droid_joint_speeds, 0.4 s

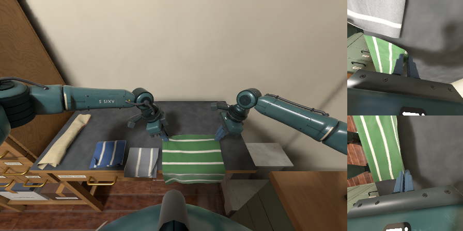R joints 65 45 -73 90 86 -77 -50, 493 -184 910, -1 30 -95, 100 1 -1, 2. L joints 89 25 -108 86 -78 54 -34, 493 34 913, 0 -34 -94, 100 0 0, 11. Torso joints 443. Base. Head 0 42. Camera 113 0 1378, 74 0 -67, 0 -100 0

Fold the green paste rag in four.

[0.04, -0.18, 0.02, -0.35, 0.02, -0.03, -0.18, 0.96, -0.07, -0.11, 0.07, -0.34, 0.10, 0.09, -0.24, 0.95, 0.000, 0.000, 0.000, 0.000, 0.00, 0.00]
